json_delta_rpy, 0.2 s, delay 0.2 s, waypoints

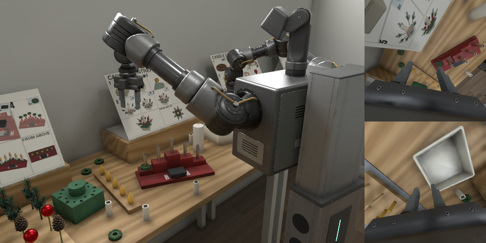R 558 -180 892, 0 0 -100, 28 96 0, 30. L 540 370 1046, 0 0 -100, -85 -53 0, 62. Base. Camera -599 803 1432, 80 -48 -36, -52 -86 -2

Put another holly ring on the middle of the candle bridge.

{"right": {"position": {"x": 0.3, "y": 0.1, "z": -0.9}, "rotation": {"roll": 0.4, "pitch": 0.1, "yaw": 0.0}}, "left": {"position": {"x": 47.0, "y": 65.3, "z": 23.5}, "rotation": {"roll": 0.1, "pitch": -0.2, "yaw": 51.7}}, "base": {"forward": 0.1, "left": 0.0, "turn_left": 0.0}}
